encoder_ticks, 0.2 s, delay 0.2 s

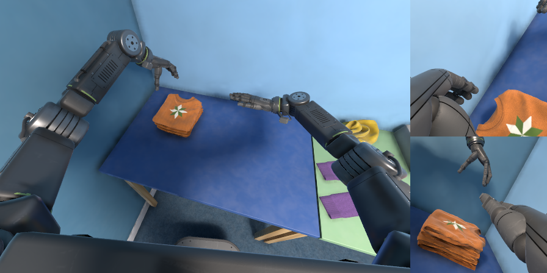R joints 56 29 -61 48 135 -59 -76, 617 -109 950, -3 58 -81, 42 74 52, 26, tips 47 87 63, 22 121 81, 3 129 86, -15 122 82, -34 103 72. L joints 66 31 -48 63 72 -69 -17, 672 199 1046, -4 -6 -100, -80 60 -1, 81, tips 13 11 103, 18 -89 104, 3 -90 105, -11 -90 102, -24 -88 86. Torso joints 801. Base. Head 5 54. Camera 128 6 1461, 58 5 -81, 8 -100 0
2682,2376,1356,2597,3583,1375,1186,26,47,87,63,22,121,81,3,129,86,-15,122,82,-34,103,72,2797,2405,1503,2763,2871,1260,1858,81,13,11,103,18,-89,104,3,-90,105,-11,-90,102,-24,-88,86,801,0,0,2048,2100,2666

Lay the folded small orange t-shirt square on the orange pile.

done
